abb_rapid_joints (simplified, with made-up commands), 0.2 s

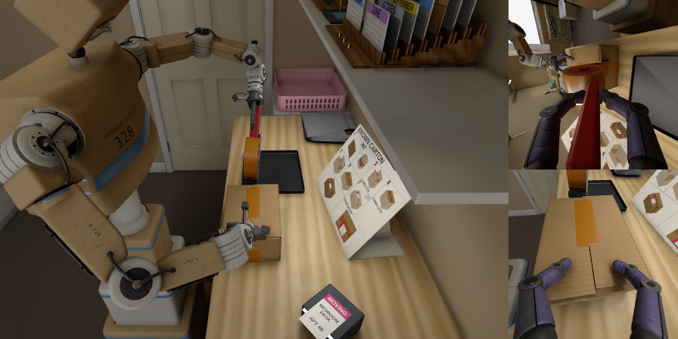R joints 36 26 -50 79 -53 -3 117, 407 -46 127, 14 78 -61, 99 -17 0, 63, tips 0 -42 146, 0 38 146. L joints 89 55 -106 64 -64 58 15, 407 327 268, -5 -78 -62, 0 62 -78, 15, tips 0 15 146, 0 -16 146. Torso joints 637. Base. Camera 441 -752 872, -2 80 -60, 100 2 -2
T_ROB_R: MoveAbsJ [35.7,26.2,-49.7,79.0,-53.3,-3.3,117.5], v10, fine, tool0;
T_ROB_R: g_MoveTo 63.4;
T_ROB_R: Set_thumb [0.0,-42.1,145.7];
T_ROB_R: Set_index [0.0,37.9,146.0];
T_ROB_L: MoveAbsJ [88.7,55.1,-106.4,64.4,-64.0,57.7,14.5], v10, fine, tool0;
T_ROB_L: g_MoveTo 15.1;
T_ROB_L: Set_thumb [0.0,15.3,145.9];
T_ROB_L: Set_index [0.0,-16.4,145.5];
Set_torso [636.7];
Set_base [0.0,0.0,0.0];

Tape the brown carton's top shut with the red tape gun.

T_ROB_R: MoveAbsJ [35.5,26.1,-49.9,78.6,-53.1,-3.7,117.3], v30, fine, tool0;
T_ROB_R: g_MoveTo 57.0;
T_ROB_R: Set_thumb [0.0,-39.1,145.7];
T_ROB_R: Set_index [0.0,35.9,146.0];
T_ROB_L: MoveAbsJ [83.6,54.3,-105.4,60.4,-60.3,63.8,12.6], v150, fine, tool0;
T_ROB_L: g_MoveTo 0.5;
T_ROB_L: Set_thumb [0.0,-10.6,132.6];
T_ROB_L: Set_index [0.0,20.7,121.5];
Set_base [0.0,-0.1,0.0];
